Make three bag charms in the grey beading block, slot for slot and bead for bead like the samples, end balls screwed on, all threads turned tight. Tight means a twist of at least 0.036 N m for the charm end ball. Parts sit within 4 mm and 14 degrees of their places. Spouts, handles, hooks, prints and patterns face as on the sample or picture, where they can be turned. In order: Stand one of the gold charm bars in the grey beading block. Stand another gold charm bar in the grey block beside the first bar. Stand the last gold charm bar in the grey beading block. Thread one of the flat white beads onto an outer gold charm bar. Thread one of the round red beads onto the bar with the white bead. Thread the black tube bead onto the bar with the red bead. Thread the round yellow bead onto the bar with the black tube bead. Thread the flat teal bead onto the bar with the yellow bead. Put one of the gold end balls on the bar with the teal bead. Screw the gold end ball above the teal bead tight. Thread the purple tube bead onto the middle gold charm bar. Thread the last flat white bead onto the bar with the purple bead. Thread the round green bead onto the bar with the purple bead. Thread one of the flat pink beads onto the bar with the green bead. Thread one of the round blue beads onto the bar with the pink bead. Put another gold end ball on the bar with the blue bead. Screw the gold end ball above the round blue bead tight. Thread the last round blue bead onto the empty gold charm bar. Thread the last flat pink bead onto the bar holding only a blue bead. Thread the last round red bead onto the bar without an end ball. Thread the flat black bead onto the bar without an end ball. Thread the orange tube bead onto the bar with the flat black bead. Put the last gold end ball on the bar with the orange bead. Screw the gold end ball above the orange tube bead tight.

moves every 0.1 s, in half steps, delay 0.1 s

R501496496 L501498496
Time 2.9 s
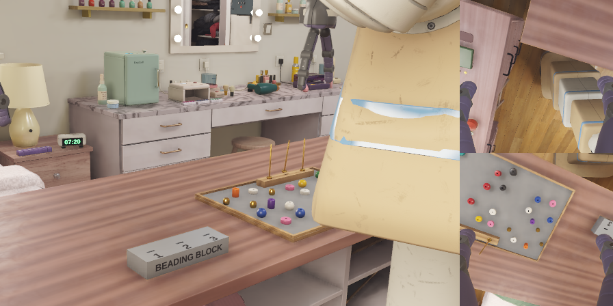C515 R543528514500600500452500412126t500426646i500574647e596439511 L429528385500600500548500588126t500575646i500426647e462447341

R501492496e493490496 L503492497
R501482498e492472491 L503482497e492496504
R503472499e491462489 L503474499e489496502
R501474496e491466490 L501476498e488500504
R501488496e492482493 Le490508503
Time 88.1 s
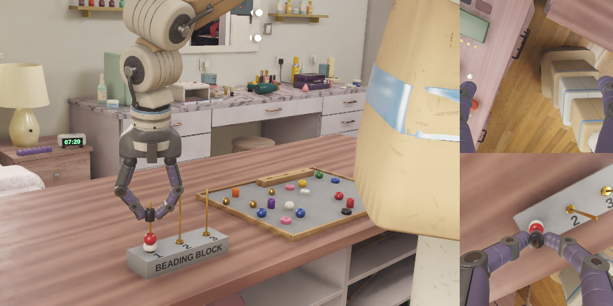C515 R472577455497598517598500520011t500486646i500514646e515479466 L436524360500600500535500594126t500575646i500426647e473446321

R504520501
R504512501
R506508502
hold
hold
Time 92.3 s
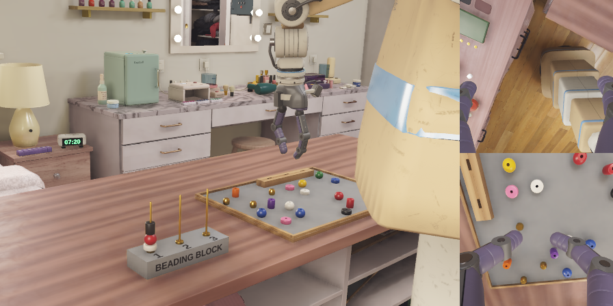C515 R539573549507600503548500412029t500477646i500523647e577477525 L436524360500600500535500594126t500575646i500426647e473446321

R539536574502524501500e482544498
R536540560502518501500e474546497
R526540541503510499500e467544490
R516542525
R509532512
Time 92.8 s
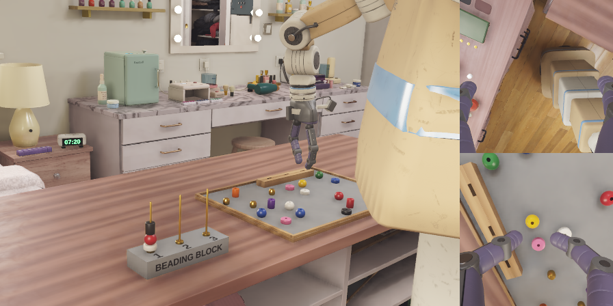C515 R547583564508600502535499406029t500477646i500523647e572486524 L436524360500600500535500594126t500575646i500426647e473446321

R503520503
R503510499
hold
hold
hold
hold
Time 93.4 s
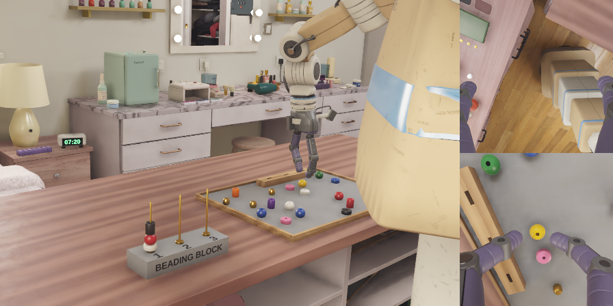C515 R548588566508600503535500406029t500477646i500523647e569491523 L436524360500600500535500594126t500575646i500426647e473446321

hold
R501494492
R499494491
R500494494
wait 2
R502500494
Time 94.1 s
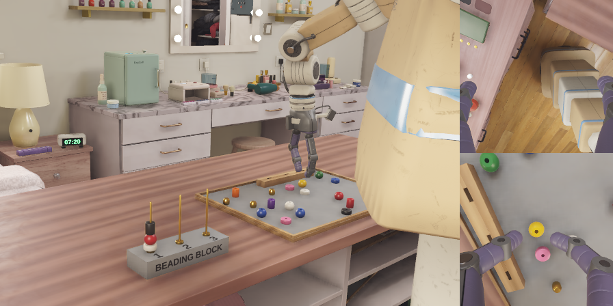C515 R547588565508600503535500406029t500477646i500523647e570490524 L436524360500600500535500594126t500575646i500426647e473446321

R502506494
R502514494
R501520496
R501520496
R501516496
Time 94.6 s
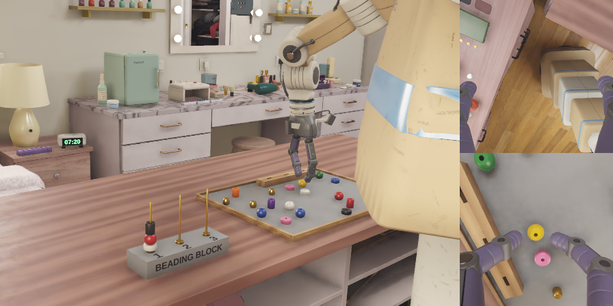C515 R547591565508600503535500406029t500477646i500523647e568493523 L436524360500600500535500594126t500575646i500426647e473446321

R501510496
R501504496
hold
hold
hold
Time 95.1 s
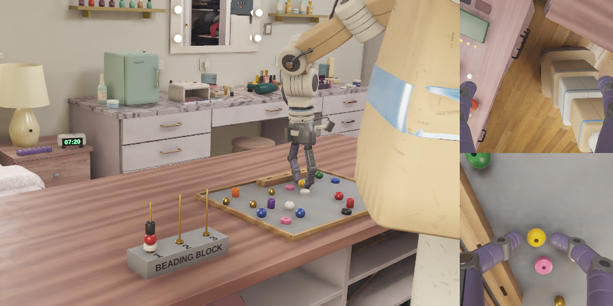C515 R547595565508600503535500406029t500477646i500523647e567496522 L436524360500600500535500594126t500575646i500426647e473446321

Rt500505500i500495500
R504496495
Rt500505500i500495500
Rt500501500
Rt500504499i500493498
Rt500502500i500497500
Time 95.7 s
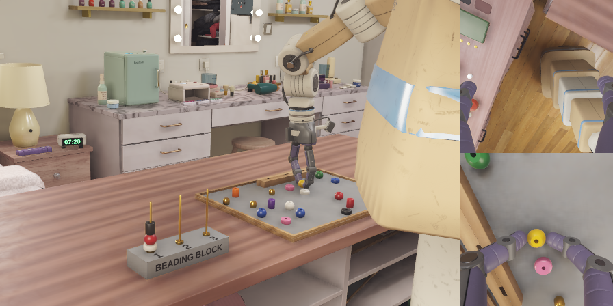C515 R547595565508600503535500406019t500482646i500517647e567496522 L436524360500600500535500594126t500575646i500426647e473446321

Rt500503499i500495498
Rt500505498i500493497
R501490496
R500482494t500505499i500493498
R495470485t500505499
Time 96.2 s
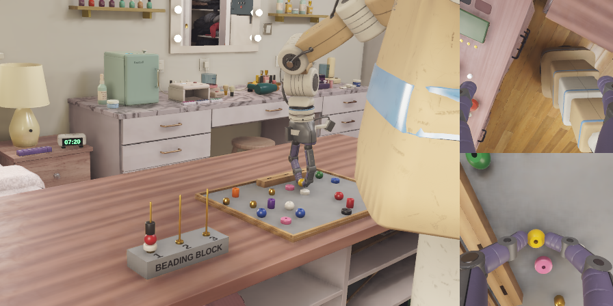C515 R547593565508600503535500406014t500484646i500515646e568494522 L436524360500600500535500594126t500575646i500426647e473446321

R487456472500498500500
R475448453500492500500t500505498
R459448432499484502500
R451454418499478502500
R443458409498472499500
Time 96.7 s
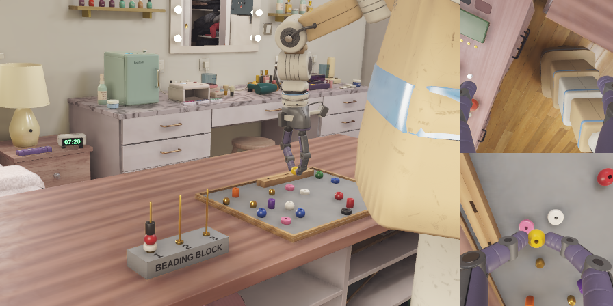C515 R539582552507600504545501411014t500484646i500515646e575485525 L436524360500600500535500594126t500575646i500426647e473446321

R442462407498468499500
R442466407498466499500e464480493
R440468406497466501500e456480493
R439470404497468501500e448486485
R441474404498468499500e438482482
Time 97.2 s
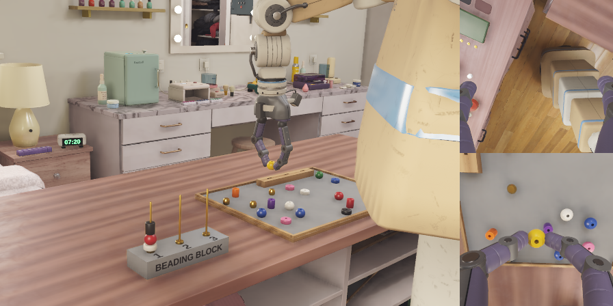C515 R522574527505600506569501428014t500484646i500515646e567480523 L436524360500600500535500594126t500575646i500426647e473446321

R442476407498468499500e430474475
R440476406500468500500e428474470
R440476406500468500500e424478462
R441478404500468500500e420478452
R438476405500468500500e422478446
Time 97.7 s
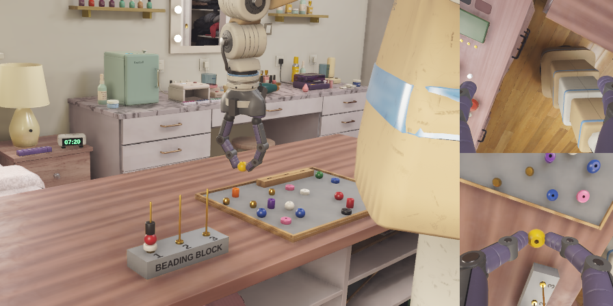C515 R506568503503600507588500452014t500484646i500515646e548474514 L436524360500600500535500594126t500575646i500426647e473446321

R440480406498468499500e426484441
R439480404497468501500
R440480406499468502500
R440480406500466500500
R442484409500468500500e438482412
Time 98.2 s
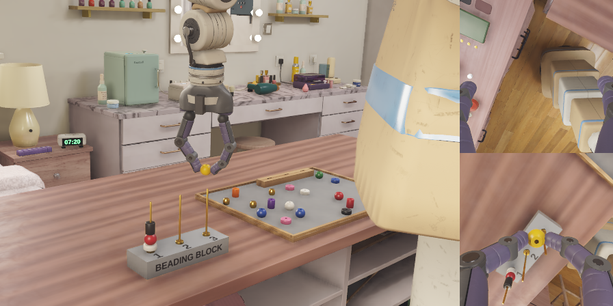C515 R489564478502600508598500480014t500484646i500515646e530470497 L436524360500600500535500594126t500575646i500426647e473446321

R442486409502470501500e442482402
R447488417502474501500
R454492426499482502500
R462498440499488502500
R472502454
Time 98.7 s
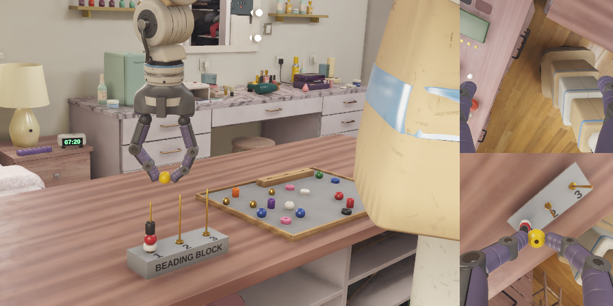C515 R475562457500600509600500501014t500484646i500515646e518469475 L436524360500600500535500594126t500575646i500426647e473446321

R482506468
R492508482
R498506493
hold
hold
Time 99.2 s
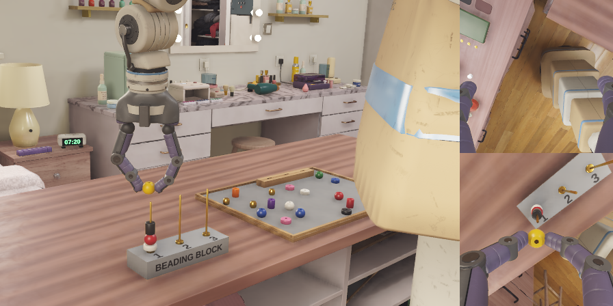C515 R472564452500600509600500501014t500484646i500515646e516471469 L436524360500600500535500594126t500575646i500426647e473446321

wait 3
R505498504
R506500506
hold
R506498502
hold
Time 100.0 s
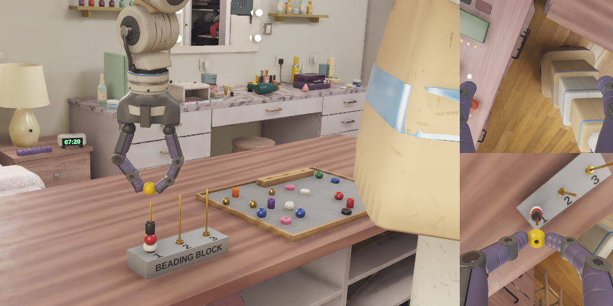C515 R472564453500600509600500501014t500484646i500515646e516471470 L436524360500600500535500594126t500575646i500426647e473446321

hold
R504500506
R505504510
R505510510
R505512508
R504512506
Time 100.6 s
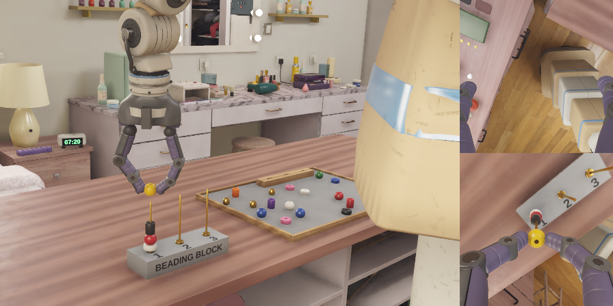C515 R472566454500600509600500501014t500484646i500515646e516473471 L436524360500600500535500594126t500575646i500426647e473446321

R503510503
R504508501
R504506501
R504508501
R504512499
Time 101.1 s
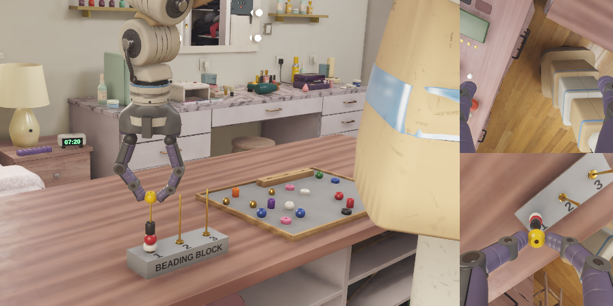C515 R472569455500600509600500501014t500484646i500515646e516475470 L436524360500600500535500594126t500575646i500426647e473446321

R504516499
R504520501
R504522501
R504522501
R504516501
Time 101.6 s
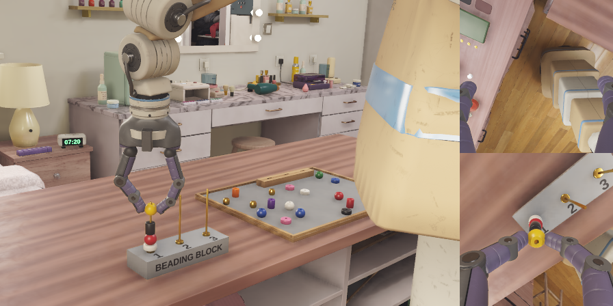C515 R472574455500600509600500501014t500484646i500515646e516478470 L436524360500600500535500594126t500575646i500426647e473446321

R504508499
R504502501
R504498501500500500500
hold
hold
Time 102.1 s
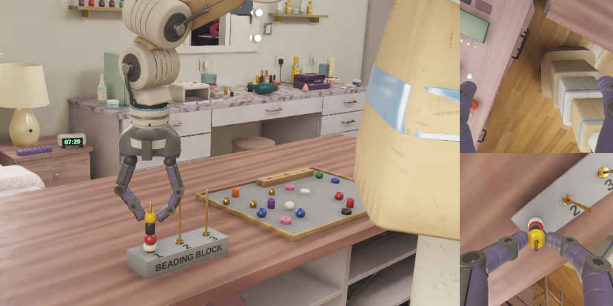C515 R472577455500600509600500501014t500484646i500515646e516480469 L436524360500600500535500594126t500575646i500426647e473446321

Rt500503499i500494498
Rt500501500i500498500
Rt500499500i500501500
Rt500497500i500503500
Rt500495500i500505500
Rt500493500i500507500
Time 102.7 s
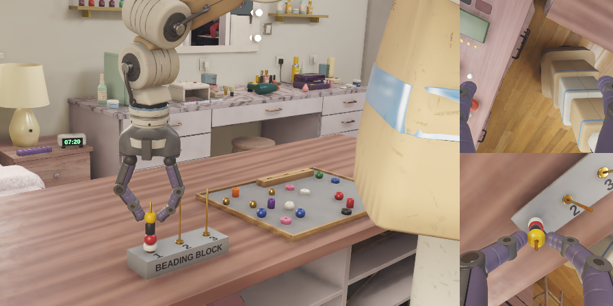C515 R472577455500600509600500501018t500482646i500517646e515480469 L436524360500600500535500594126t500575646i500426647e473446321

Rt500495500
hold
R504496501
R503490503
R501478509
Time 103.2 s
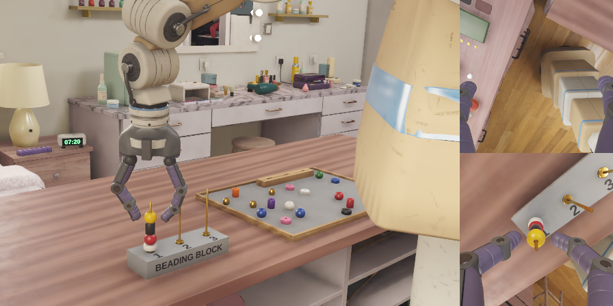C515 R472576455500600509600500501030t500476646i500523647e516479469 L436524360500600500535500594126t500575646i500426647e473446321

R502462518500502500500
R508450531500506500500
R527446550496518499500
R548450566494532500500
R566464577492546499500
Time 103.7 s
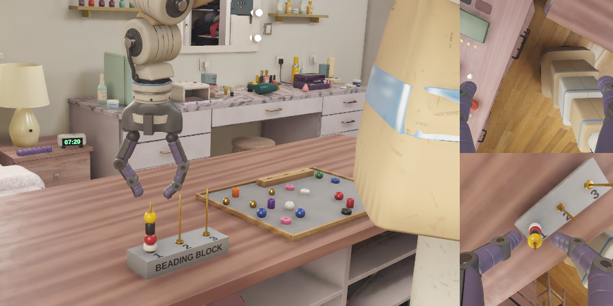C515 R473567461500600508600500495031t500476646i500524647e518473476 L436524360500600500535500594126t500575646i500426647e473446321

R575476580491554497500
R582488579491558495500e563494591
R585496576492558493500
R586502574492558493500
R587504572493558491500
